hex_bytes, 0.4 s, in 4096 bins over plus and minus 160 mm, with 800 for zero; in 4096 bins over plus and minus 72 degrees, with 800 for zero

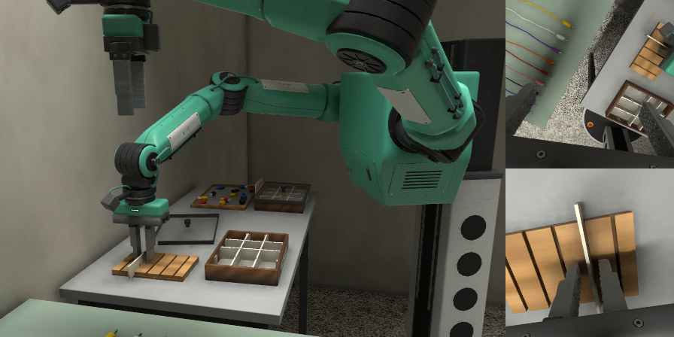R -243 385 861, 0 100 0, -98 0 21, 20. L -181 45 642, 0 100 0, -10 0 99, 110. Camera 419, 0 22 97, 100 1 0

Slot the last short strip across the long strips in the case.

806800818800800800FFE800800800800800800000
